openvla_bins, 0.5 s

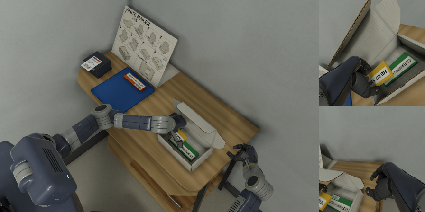R 300 183 1100, -50 -4 87, 74 -54 40, 13, tips 15 27 124, 16 67 125, 7 43 74, -10 41 66, -21 39 59. L 74 117 1241, -13 45 88, -79 50 -37, 29, tips 14 -15 124, 15 -74 125, 6 -45 63, -10 -42 56, -22 -42 51. Base. Camera 2019, 0 -60 -80

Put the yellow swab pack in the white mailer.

128 128 128 128 128 128 34 128 128 128 128 128 128 128 128 128 128 128 128 128 128 128 158 169 145 127 121 120 39 128 128 128 128 128 128 128 128 128 128 128 128 128 128 128 128 128 128
